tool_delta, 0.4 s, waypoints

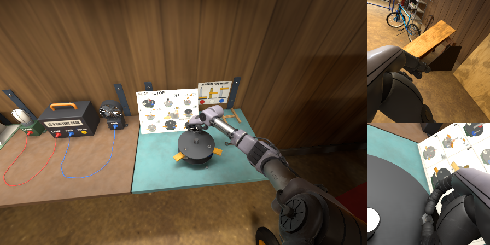R 65 730 647, 0 100 0, -86 0 51, 4, tips 16 32 108, 22 58 110, 5 44 69, -11 40 61, -27 38 56. L -564 332 -273, -82 57 3, 3 0 100, 96, tips 15 12 123, 26 -105 124, 5 -106 125, -16 -106 122, -40 -102 103. Base. Head -58 45. Camera 854, 0 71 71, 100 0 0

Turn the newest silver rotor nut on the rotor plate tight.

R499496501500500583496t501506497i499492496m500500495r500501495l500501497 L500500500t500500500i500500500m500500500 B500500500
